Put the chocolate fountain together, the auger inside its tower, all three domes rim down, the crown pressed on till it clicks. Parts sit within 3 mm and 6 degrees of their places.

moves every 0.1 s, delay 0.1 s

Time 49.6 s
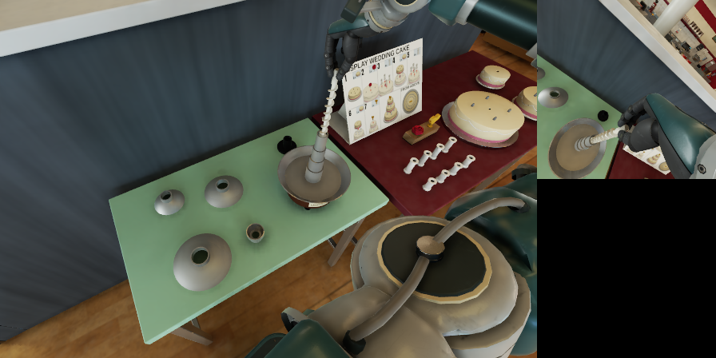C554 R538581383500600500449500586004t515536624i525554625m507556625r490543556l478542551e605540300 E459554

hold
R500507497
R499516497
R499527497
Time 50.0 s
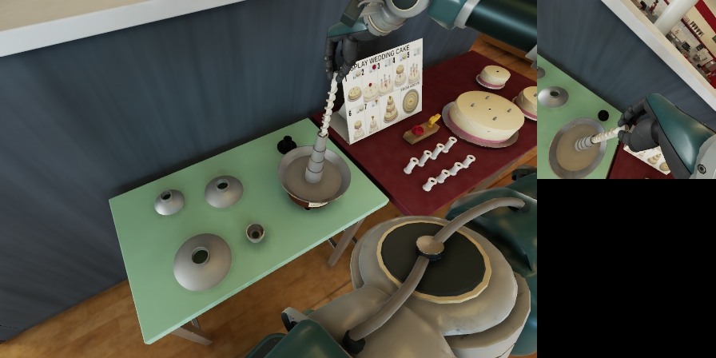C554 R538584383500600500449500586004t515536624i525554625m507556625r490543556l478542551e605540299 E459554

R499534497
R500542497
R499546498
R499546498
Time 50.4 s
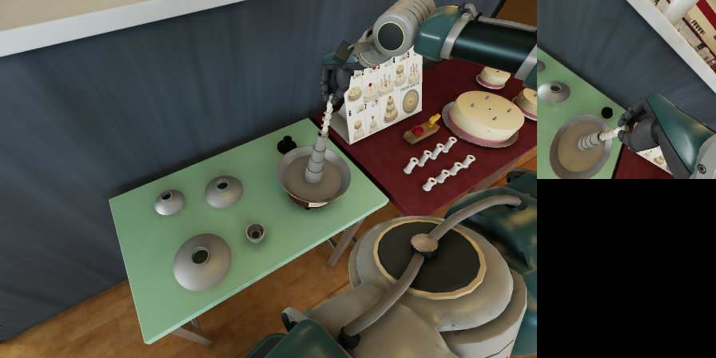C554 R538601382500600500449500586004t515536624i525554625m507556625r490543556l478542551e604539300 E459554

R499543499
R500536499
R499528498
R500520498
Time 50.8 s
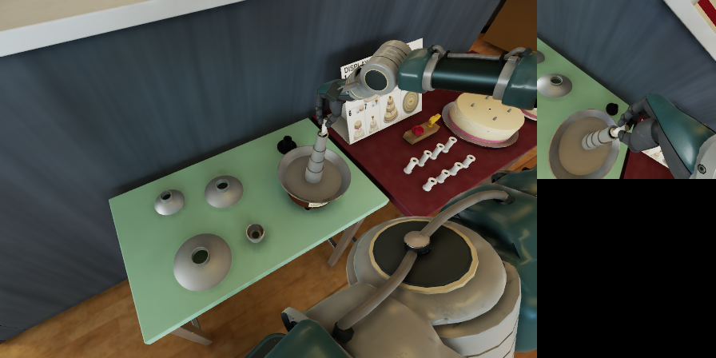C554 R538617382500600500449500586004t515536624i525554625m507556625r490543556l478542551e603540303 E459554

R500514498t501509498i498496499m499495498
R500508499t500503499i499499499m500498499
R499504498t500499500i500501500m500501500
R499501498t500499500m500502500
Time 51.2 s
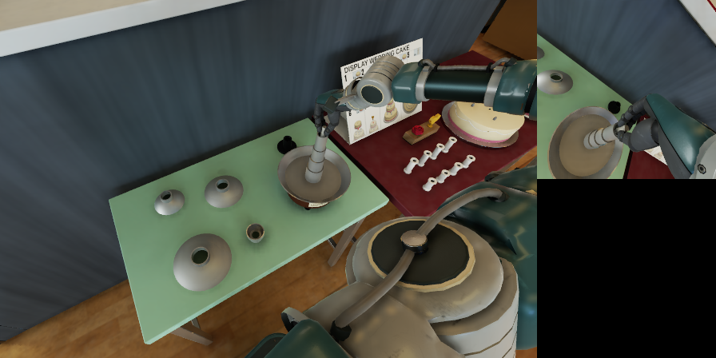C554 R538622382500600500449500586005t515535624i524555625m507556625r490543556l478542551e602541304 E459554

R499500498t500498500i500502500m500502500
Rt500498500i500502500m500502500
Rt500495500i500508500m500506500r500499502l500499501
Rt500492500i500511500m500509500r500497503l501498504
Rt500494500r500498506l500499503
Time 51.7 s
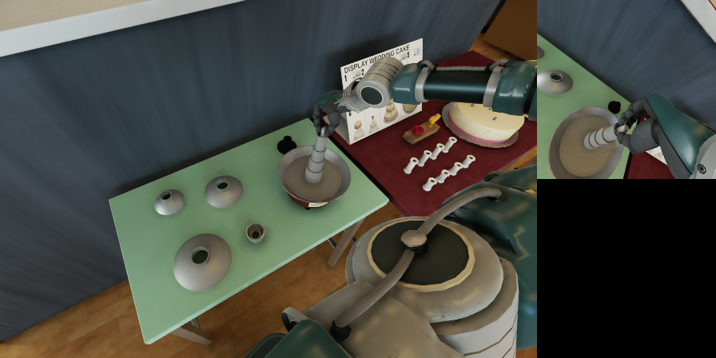C554 R538622382500600500449500586015t515531624i524560626m507562625r490542557l478542551e602541304 E459554

Rt500497500r500499504l501498505
Rr500500503l500500503
Rr500500502l500500503
Ri499500500r500500502l500500502
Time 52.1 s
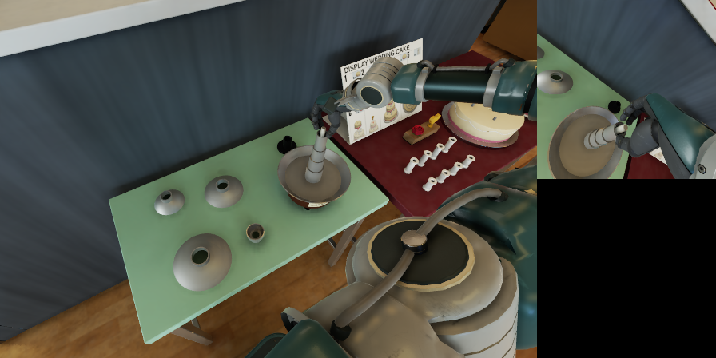C554 R538622382500600500449500586026t515526624i524567626m507568625r490540562l478540557e602541304 E459554

R499492499r500500502
R499483498t500499500i500501500r500500502
R493477493t500494500i500506500m500506500r500500502l501500501e505500492
R485476487499500502500t500488500i500512500m500512500
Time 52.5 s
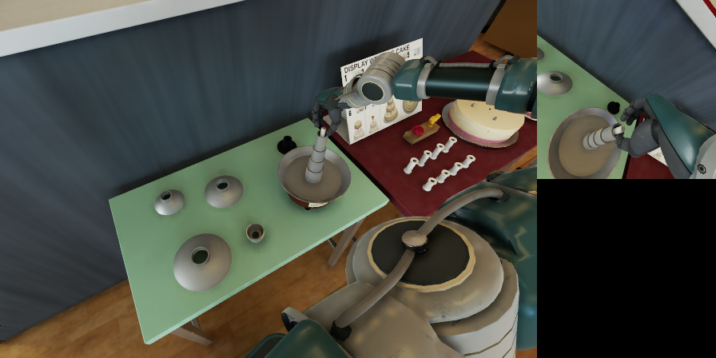C554 R538617382500600500449500586027t515526624i524568626m507568625r490540565l478540558e603541302 E459554

R474489479498501503500t500484500i500516500m500516500
R466507473498502504500t500486500i500513500m500513500l500499501
R460518469498503505500
R459520469497503505500
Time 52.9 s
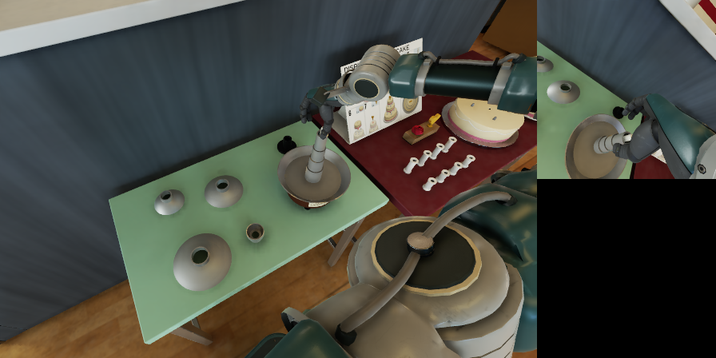C554 R526615373495600498451500587061t515509625i524585626m507585625r490540566l479539560e602542304 E459554

R460520469497502505500
R460520469498502505500
R460519468498502506500
R460519468498502506500
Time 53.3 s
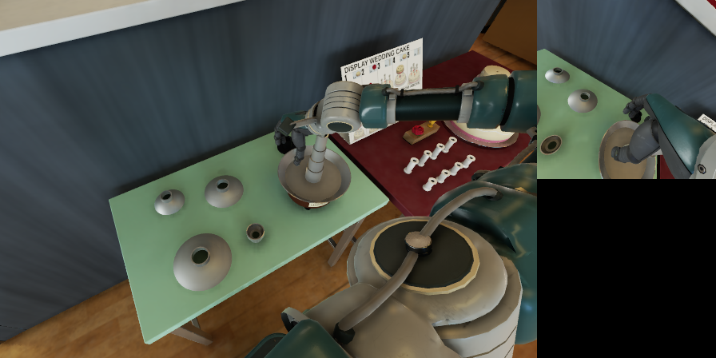C554 R509624360488599494454499589065t515506625i524586626m507586625r490540566l479539560e598548312 E459554

R461520468497502505500
R461520469497503505500
R460520469498503505500
R460519468498502505500
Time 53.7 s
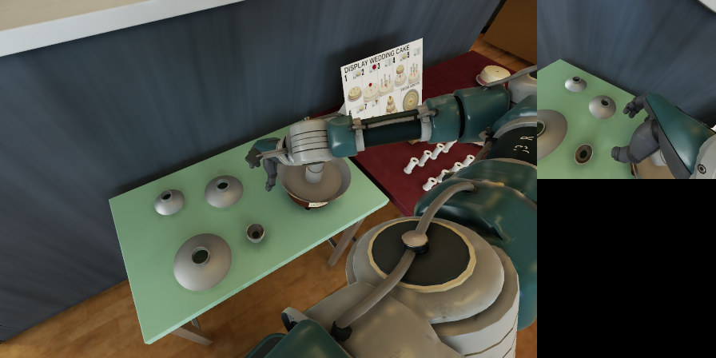C554 R492632347480598491457500591065t515506625i524586626m507586625r490540566l479539560e589558322 E459554

R461519468498502505500e470527522
R462520468498503505500
R461519469498503506500
R461521468497502506500
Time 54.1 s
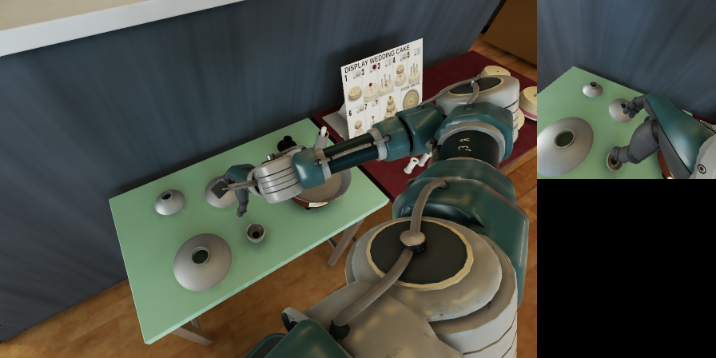C554 R475641334472595489461499592065t515506625i524586626m507586625r490540566l479539560e574571331 E459554

R463524470497502506500
R465528472497503507500
R470535475498503505500e469535499
R476542479499501502500e470532496
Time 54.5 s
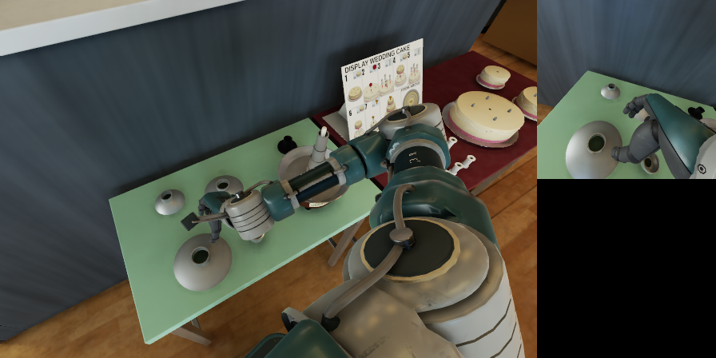C554 R459652322463592486464500593065t515506625i524586626m507586625r490540566l479539560e560587333 E459554

R483543485
R490542490
R495533494
R498523497
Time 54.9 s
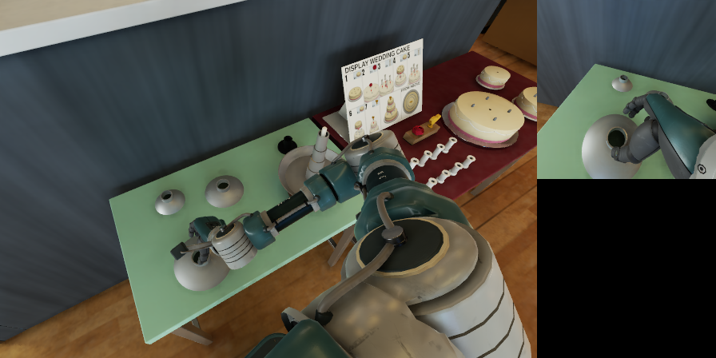C554 R453668316462591485465501594065t515506625i524586626m507586625r490540566l479539560e553597330 E459554

R500512499
hold
R500500499
hold
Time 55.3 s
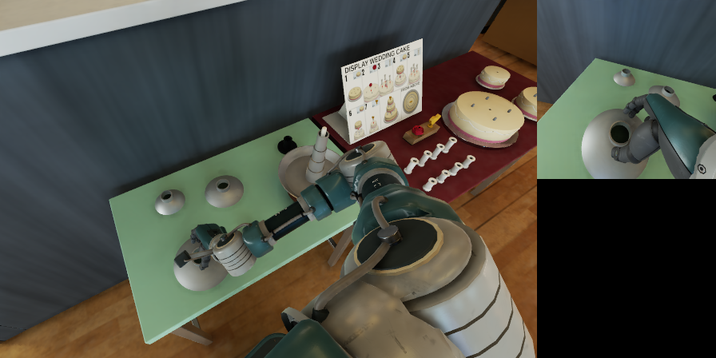C554 R453675316462591485465500594065t515506625i524586626m507586625r490540566l479539560e551600328 E459554

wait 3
R500500499
hold
hold
R498510501e496501500
R497519502e494505498
R498521502e495507496
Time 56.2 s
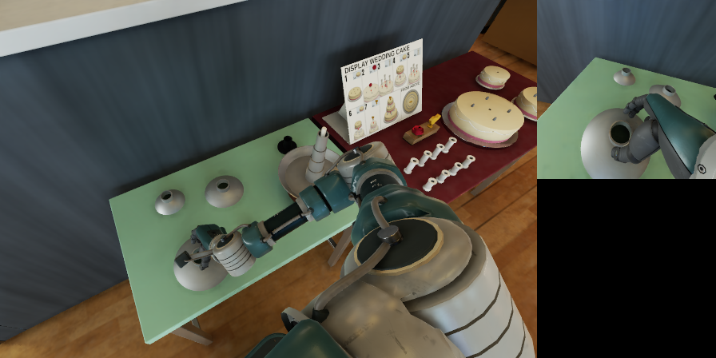C554 R452678317462591485465500594065t515506625i524586626m507586625r490540566l479539560e551601328 E459554

R499517500t500503500i500498500m500497500e497507496
R500511499t500508500i500492500m500491500e498505497
R500505498t500512500i500489500m500488500e499502499
R500501499t500511500i500489500m500490500
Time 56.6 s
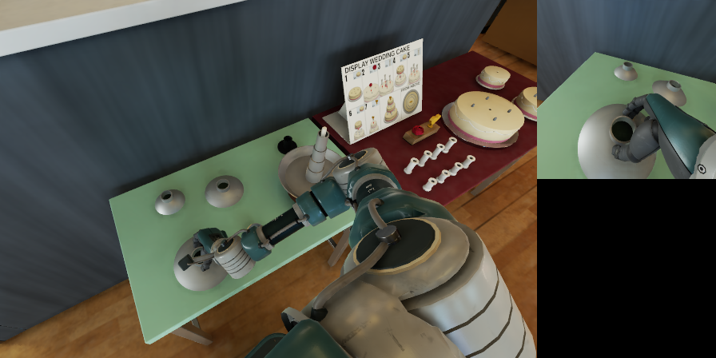C554 R452684317462591485465500594051t515513625i524579626m507579626r490540566l479539560e549604327 E459554

Rt500498500i500495500m499494500
Rt500504499i500499499m499498499l500500499
Rt501514498i499496499m499495498r500501498l500501498
Rt501523497i499493499m500493498r500500497l501500497
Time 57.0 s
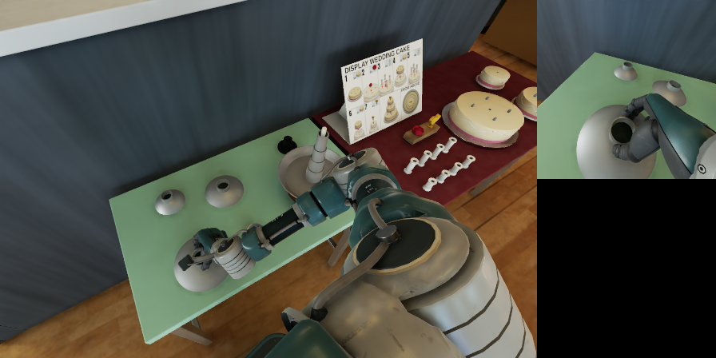C554 R452684317462591485465500594049t515513624i524576625m506577625r490540565l478539559e549603327 E459554

Rt501522497i499492499m500491498r500500497l501501497
R500499499t501522496i499489498m500489497r500500497
R500491499r500500497l500500498
R500479500r500500497l500500498
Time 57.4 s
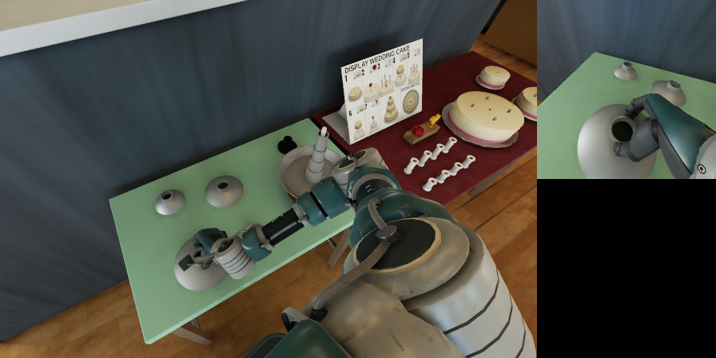C554 R452683317462591485465500594047t515515624i524576625m507577625r490540561l479540556e549603327 E459554

R502465502r500500497l500500498
R507456504e514476512
R512451507r500501498l500501498e520470513
R517450512e525466511
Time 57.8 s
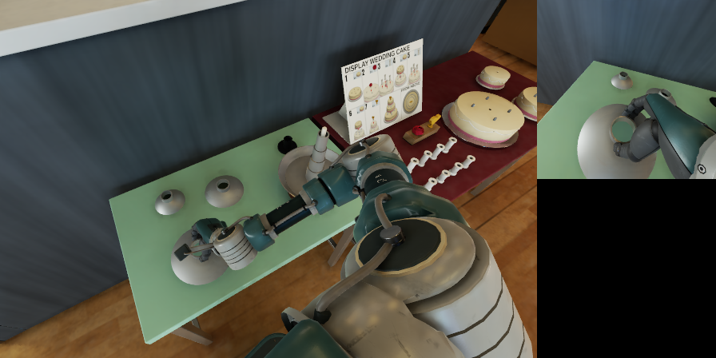C554 R455666319462591485465500594047t515515624i524576625m507577625r491540558l479540553e555594331 E459554

R524453517500503500500e531465506
R528457520500505500500m499489498r499501499l500501498e534464502
R532462522500506500500e537463497
R535466525500505500500e539461492
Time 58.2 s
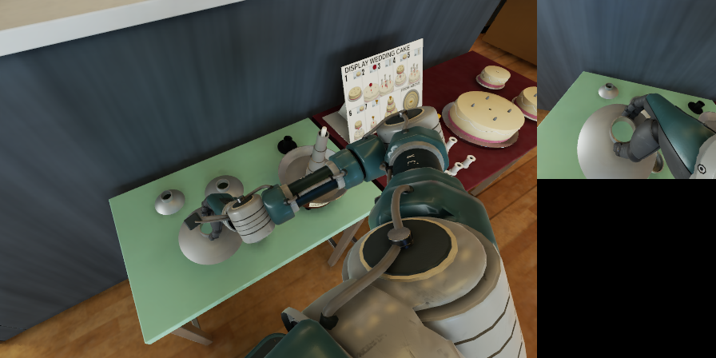C554 R466648328461591488471500596047t515515624i524576625m506577625r490542557l478541551e569579332 E459554

R536468526500504500500t502521496r500501499e540459488
R536467526500504500500
R536467526500505500500
R536467525500505500500
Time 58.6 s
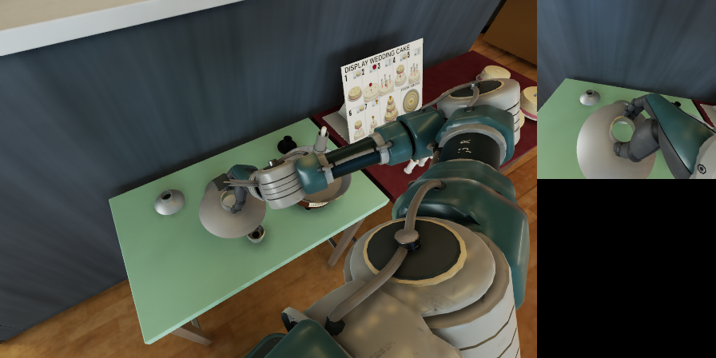C554 R480636338461591490476501597047t515515624i524576625m506577625r490542556l478542551e581566328 E459554

R536467526501504500500
R537468526501504500500
R537468526500504500500
R536467525500505500500
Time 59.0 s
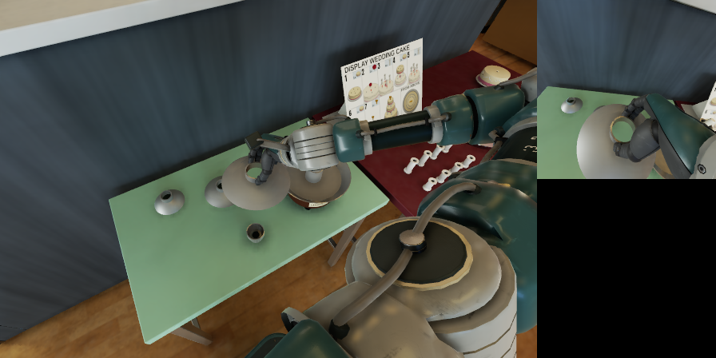C554 R497621352460591493483500599047t515515624i524576625m506577625r490542556l478542551e597548313 E459554

R536467526500505500500
R537469526500505500500
R539472527500504500500e513480472
R540477529500505500500
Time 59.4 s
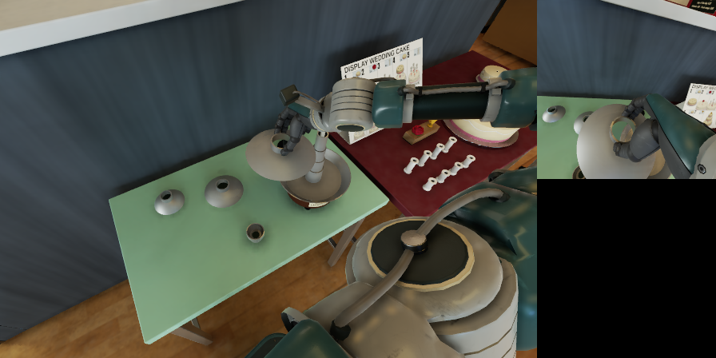C554 R511609362460591495489500599047t515515624i524576625m506577625r490542556l478542551e603540304 E459554

R542484530500505500500
R543493530500504500500
R541504530501504500500
R537515527501504500500
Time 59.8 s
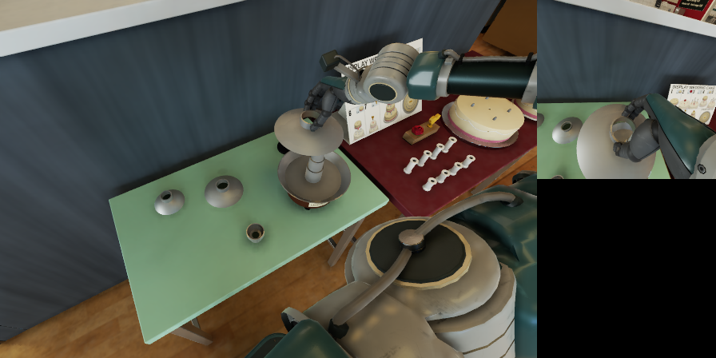C554 R531605377459591498496500600047t515515624i524576625m506577626r490542556l478542551e605533295 E459554

R525527518500503499500
R512534508
R503530501
R500520499
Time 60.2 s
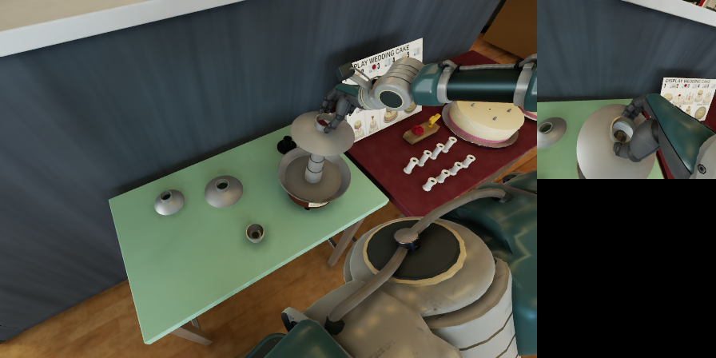C554 R538617382459591499499500600047t515515624i524576625m506577626r490542556l478542551e604535299 E459554

R499509498
hold
hold
hold
hold
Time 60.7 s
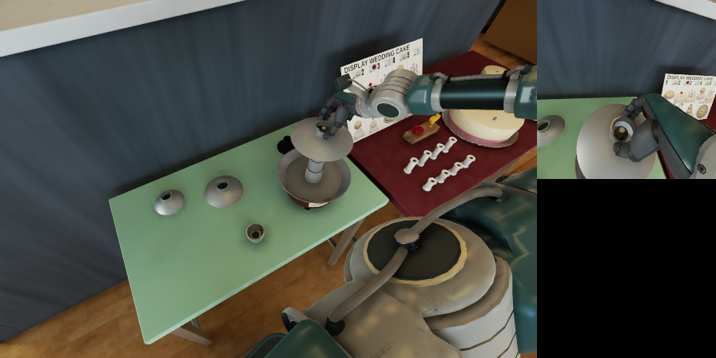C554 R539620383460591499499500600047t515515624i524576625m506577626r490542556l478542551e604536300 E459554

hold
hold
R498499498
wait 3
R498508497501500499500
R498518496502500497500
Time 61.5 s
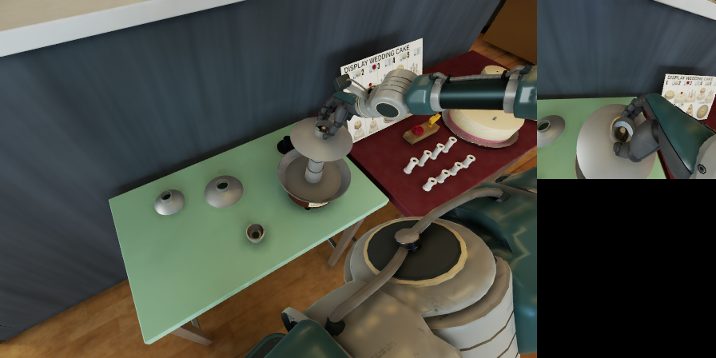C554 R538620383460592500499500600047t515515624i524576625m506577626r490542556l478542551e604537301 E459554

R498530497
R499538498
R499541498
R500537498
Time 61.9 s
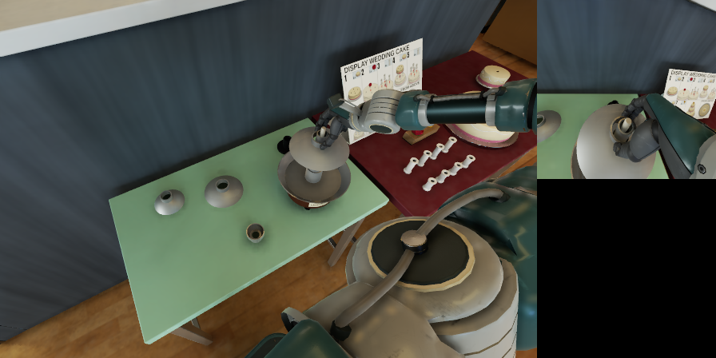C554 R538634382462592501499499600047t515515624i524576625m506577626r490542556l478542551e602545305 E459554

R500527498
R500518498t500521496m501489497
R500508498
hold
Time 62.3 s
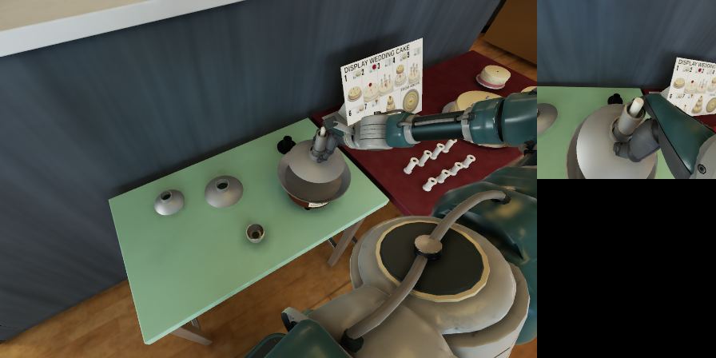C554 R538645382462592501499499600047t514515624i524576625m507577625r490542556l478542551e600549308 E459554

hold
hold
Rt503521496
hold
hold
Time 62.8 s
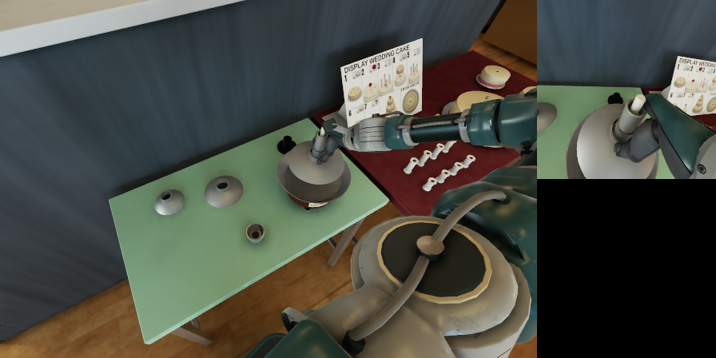C554 R538645382462593501499499600047t514514624i524576625m507577625r490542556l478542551e600549309 E459554

hold
hold
R501499499
hold
hold
